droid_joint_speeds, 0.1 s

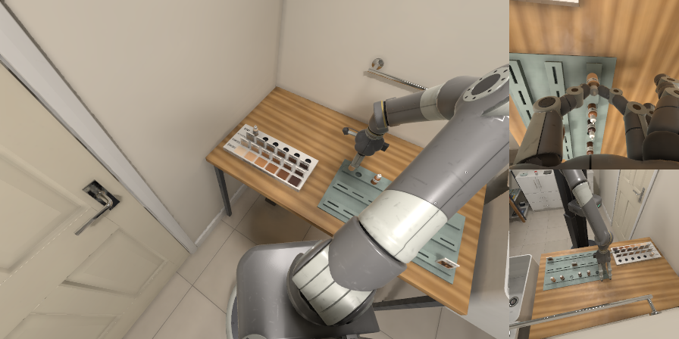R joints 58 47 31 102 -50 43 23, 532 -328 110, 6 -5 -100, 77 -63 8, 10, tips 0 -18 175, 30 108 169, 0 15 177, -30 108 170. Torso joints 798. Base. Camera 10 150 894, 55 -5 -84, -9 -100 0

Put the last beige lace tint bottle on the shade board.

[-0.52, -0.03, -0.06, 0.00, 0.03, 0.01, 0.46, 1.00, 0.000, 0.000, 0.000, 0.000, -0.019, 0.012, 0.000, 0.000, 0.000, 0.000, -0.029, 0.016, 0.000, 0.000, 0.000, 0.00]
